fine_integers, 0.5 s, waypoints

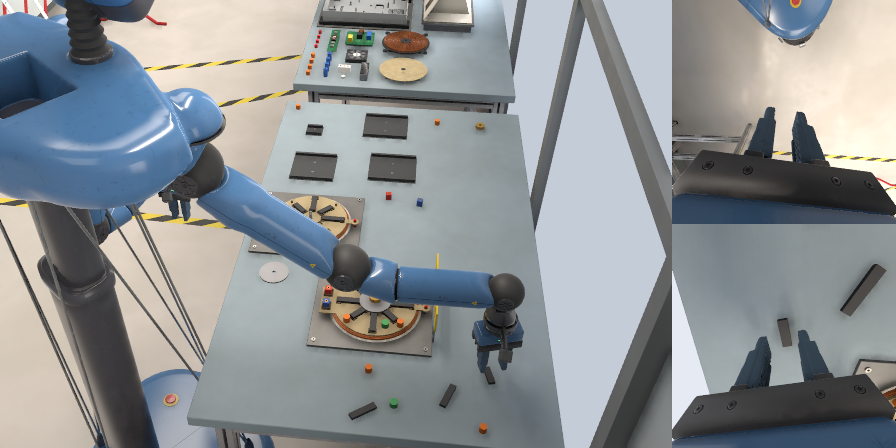R 444 -718 908, 1 -2 -100, -81 59 -2, 37. L 310 282 816, 0 0 -100, -52 86 0, 25. Base. Camera -508 -1203 2174, 53 54 -65, 71 -70 0
44391,-71768,90779,-14217,27969,-303,3675,31023,28156,81644,-8404,30246,6,2475,0,0,0

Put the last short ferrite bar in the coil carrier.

44437,-71705,87689,-14169,27989,40,3675,30988,28154,81625,-8404,30245,10,2475,-8,0,3
